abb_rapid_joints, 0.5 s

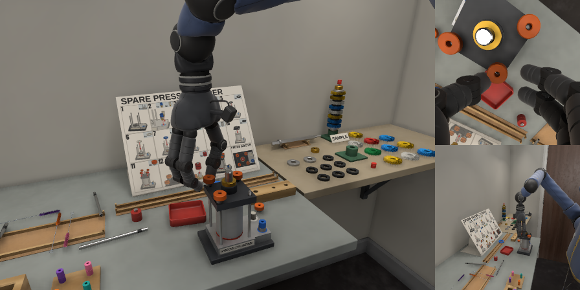R joints 137 9 -103 110 -68 42 77, 557 141 962, 0 0 -100, -46 89 0, 34, tips 0 -32 178, 15 25 178, -15 25 178. Torso joints 386. Base. Camera 56 308 1234, 86 -36 -36, -39 -92 -2
MoveAbsJ [137.0,8.8,-102.8,110.1,-67.7,41.7,76.9], vmax, fine, tool0;
g_MoveTo 34.0;
Set_thumb [0.0,-31.7,177.9];
Set_index [15.2,25.0,178.2];
Set_middle [-15.2,24.5,178.0];
Set_torso [385.9];
Set_base [0.0,0.0,0.0];

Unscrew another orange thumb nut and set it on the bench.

MoveAbsJ [137.5,10.4,-103.2,111.5,-67.6,41.7,76.5], vmax, fine, tool0;
g_MoveTo 27.7;
Set_thumb [0.0,-25.4,176.6];
Set_index [15.2,24.5,178.2];
Set_middle [-15.2,24.2,177.7];
Set_torso [384.7];
Set_base [-0.1,-0.1,0.0];
